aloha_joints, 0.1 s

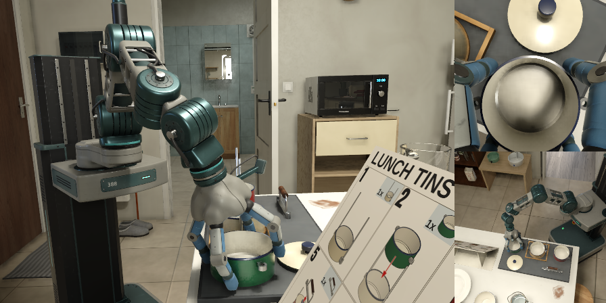R joints 1 15 47 81 -30 48 69, 699 -2 50, 9 33 -94, 50 -83 -24, 122, tips 0 -71 157, 71 0 157, 0 71 157, -71 0 157. Torso joints 524. Camera 1129 -415 349, -73 66 -18, 67 74 -3
[0.011, 0.262, 0.824, 1.414, -0.531, 0.830, 1.198, 0.76, 0.000, -0.071, 0.157, 0.071, 0.000, 0.157, 0.000, 0.071, 0.157, -0.071, 0.000, 0.157, 0.524]

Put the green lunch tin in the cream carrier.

[0.010, 0.262, 0.825, 1.415, -0.528, 0.828, 1.196, 0.65, 0.000, -0.055, 0.158, 0.046, 0.000, 0.157, 0.000, 0.046, 0.158, -0.047, 0.000, 0.158, 0.524]
